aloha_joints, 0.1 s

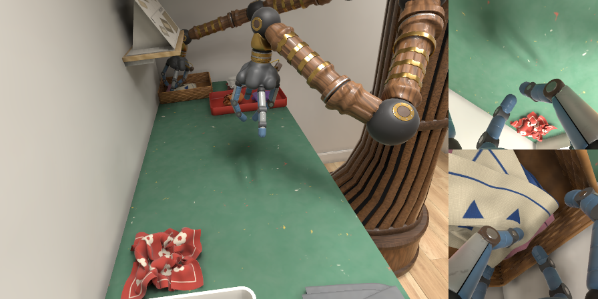R joints 39 78 -96 31 93 -53 -10, 960 -573 68, 41 1 -91, 91 1 41, 28, tips 0 -13 179, 93 0 179, 0 35 179, -93 0 179. L joints 61 58 -72 126 62 -116 50, 600 293 218, 17 0 -98, -98 -2 -17, 15, tips 0 5 176, 139 0 161, 0 -29 179, -140 0 160. Torso joints 322. Base. Camera 707 1163 644, 0 -85 -52, -99 6 -10
[1.064, 1.007, -1.248, 2.194, 1.076, -2.017, 0.880, 0.08, 0.000, 0.005, 0.176, 0.139, 0.000, 0.161, 0.000, -0.029, 0.179, -0.140, 0.000, 0.160, 0.679, 1.366, -1.671, 0.538, 1.626, -0.926, -0.177, 0.14, 0.000, -0.013, 0.179, 0.093, 0.000, 0.179, 0.000, 0.035, 0.179, -0.093, 0.000, 0.179, 0.322, 0.000, 0.000, 0.000]

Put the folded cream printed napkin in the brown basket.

[1.064, 1.007, -1.249, 2.193, 1.076, -2.016, 0.880, 0.07, 0.000, 0.005, 0.176, 0.140, 0.000, 0.160, 0.000, -0.029, 0.179, -0.140, 0.000, 0.160, 0.719, 1.384, -1.681, 0.618, 1.607, -0.934, -0.128, 0.14, 0.000, -0.012, 0.178, 0.092, 0.000, 0.179, 0.000, 0.034, 0.179, -0.093, 0.000, 0.179, 0.322, 0.000, 0.000, 0.000]
